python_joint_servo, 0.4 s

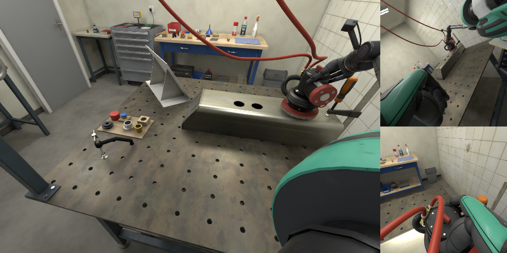R joints -18 62 62 81 47 -68 61, 352 -792 313, 64 4 -77, 7 -100 0, 77, tips 7 4 124, 21 95 125, 3 98 126, -13 96 122, -27 87 110. L joints 114 97 -101 106 -31 82 106, 347 314 339, 6 -41 -91, -9 90 -42, 0, tips 21 -44 80, 17 -47 124, 6 -44 75, -10 -40 66, -22 -38 60. Torso joints 346. Base. Head -32 38. Camera 91 -49 564, 64 -42 -64, -53 -85 2
right.servo_j([-0.314, 1.081, 1.083, 1.420, 0.815, -1.187, 1.058])
right.gripper.move(0.077)
right.move_thumb(0.007, 0.004, 0.124)
right.move_index(0.021, 0.095, 0.125)
right.move_middle(0.003, 0.098, 0.126)
right.move_ring(-0.013, 0.096, 0.122)
right.move_little(-0.027, 0.087, 0.110)
left.servo_j([1.989, 1.691, -1.769, 1.842, -0.534, 1.428, 1.845])
left.gripper.move(0.000)
left.move_thumb(0.021, -0.044, 0.080)
left.move_index(0.017, -0.047, 0.124)
left.move_middle(0.006, -0.044, 0.075)
left.move_ring(-0.010, -0.040, 0.066)
left.move_little(-0.022, -0.038, 0.060)
torso.move(0.346)
base.move(0.000, 0.000, 0.000)
head.move(-0.560, 0.662)

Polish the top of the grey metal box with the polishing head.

right.servo_j([-0.318, 1.082, 1.106, 1.448, 0.812, -1.217, 1.062])
right.gripper.move(0.063)
right.move_thumb(0.019, 0.064, 0.105)
right.move_index(0.020, 0.066, 0.125)
right.move_middle(0.004, 0.073, 0.123)
right.move_ring(-0.012, 0.090, 0.123)
right.move_little(-0.027, 0.088, 0.109)
left.servo_j([1.985, 1.695, -1.772, 1.833, -0.532, 1.435, 1.833])
left.move_index(0.017, -0.048, 0.125)
left.move_middle(0.006, -0.044, 0.074)
left.move_little(-0.022, -0.039, 0.060)
